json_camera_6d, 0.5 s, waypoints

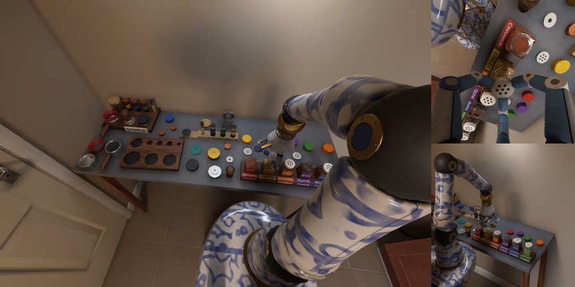R 217 55 663, 0 58 81, 12 -81 58, 33, tips 0 -25 132, 21 12 131, -21 12 131. Base. Camera 1519, 0 -58 -81
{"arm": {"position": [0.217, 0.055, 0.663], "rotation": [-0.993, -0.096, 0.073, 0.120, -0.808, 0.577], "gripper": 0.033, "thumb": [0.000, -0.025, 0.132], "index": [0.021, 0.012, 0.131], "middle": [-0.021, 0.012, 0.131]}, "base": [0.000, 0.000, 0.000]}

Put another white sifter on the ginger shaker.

{"arm": {"position": [0.217, 0.060, 0.669], "rotation": [-0.992, -0.099, 0.075, 0.124, -0.808, 0.577], "gripper": 0.018, "thumb": [0.000, -0.021, 0.130], "index": [0.015, 0.009, 0.129], "middle": [-0.016, 0.009, 0.128]}, "base": [0.000, 0.000, 0.000]}
